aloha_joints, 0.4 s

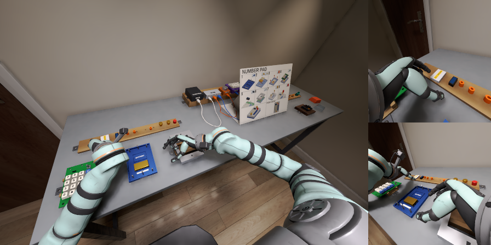R joints 19 58 -19 132 79 -48 71, 412 -115 72, -14 81 -58, 99 17 0, 35, tips 13 7 104, 13 72 106, 5 37 63. L joints 40 11 -32 110 16 -127 151, 560 100 50, 61 -21 -76, -44 -89 -11, 40, tips 13 -3 104, 13 -75 106, 6 -36 62. Torso joints 189. Base. Camera 175 -37 489, 62 -33 -71, -40 -91 8
[0.699, 0.185, -0.564, 1.926, 0.285, -2.219, 2.635, 0.49, 0.013, -0.003, 0.104, 0.013, -0.075, 0.106, 0.006, -0.036, 0.062, 0.328, 1.009, -0.335, 2.308, 1.382, -0.845, 1.245, 0.43, 0.013, 0.007, 0.104, 0.013, 0.072, 0.106, 0.005, 0.037, 0.063, 0.189, 0.000, 0.000, 0.000]

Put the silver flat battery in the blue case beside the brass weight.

[0.755, -0.020, -0.442, 1.689, 0.084, -2.352, 2.966, 0.49, 0.013, -0.003, 0.104, 0.013, -0.075, 0.106, 0.006, -0.036, 0.062, 0.328, 1.008, -0.335, 2.308, 1.382, -0.845, 1.245, 0.43, 0.013, 0.007, 0.104, 0.013, 0.072, 0.106, 0.005, 0.036, 0.062, 0.189, 0.000, 0.000, 0.000]
